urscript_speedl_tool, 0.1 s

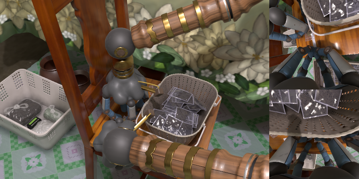R -35 792 735, 3 100 4, -95 4 -32, 30, tips 0 -22 179, 16 -1 178, 0 27 179, -27 0 179. L -60 794 621, -9 77 64, 100 8 5, 0, tips 0 8 177, 11 1 180, 2 -9 180, -9 -2 176. Camera 1263, -1 68 73, 100 1 0

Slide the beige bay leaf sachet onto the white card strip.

speedl(in_tool([0.001, 0.001, -0.005, 0.00, 0.00, 0.00]), a=5) # right
rq_move(216) # right
set_thumb([0.000, 0.000, 0.000]) # right
set_index([0.000, 0.000, 0.000]) # right
set_middle([0.000, 0.000, 0.000]) # right
set_ring([0.000, 0.000, 0.000]) # right
speedl(in_tool([0.000, 0.000, 0.000, 0.00, 0.00, 0.00]), a=5) # left
rq_move(255) # left
set_thumb([0.000, 0.000, 0.000]) # left
set_index([0.000, 0.000, 0.000]) # left
set_middle([0.000, 0.000, 0.000]) # left
set_ring([0.000, 0.000, 0.000]) # left
